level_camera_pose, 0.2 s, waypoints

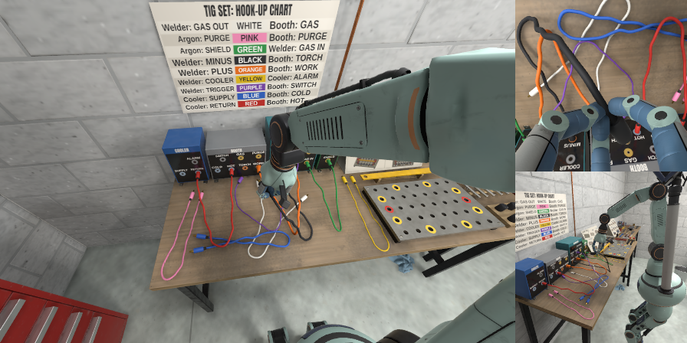R 42 450 347, -11 98 17, -89 -17 41, 2, tips 0 -3 146, 13 9 146, -6 3 142. Base. Head -8 46. Camera 685, 0 72 69, 100 0 0
R511613337489598517411483541002t500500500i500500500m500500500 B500500500 E500500

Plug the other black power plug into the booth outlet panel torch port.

R504614346492598519420482557024t500525482i469480474m522488482
